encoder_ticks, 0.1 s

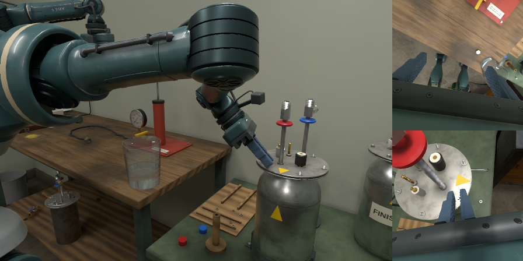R joints 47 104 -65 124 50 -90 -62, 282 -587 983, 0 -68 -73, -100 -2 2, 11. L joints 118 12 -97 72 -63 98 -120, 484 27 1175, 0 0 -100, 0 -100 0, 110. Torso joints 414. Base. Camera -317 -609 1231, 91 31 -29, 32 -95 0
2580,3237,1312,3458,2615,1028,1338,11,3396,2186,945,2870,1328,3161,685,110,414,0,0,2048

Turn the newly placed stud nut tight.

2580,3236,1312,3458,2615,1029,1337,0,3396,2186,945,2869,1328,3161,685,110,414,0,0,2048
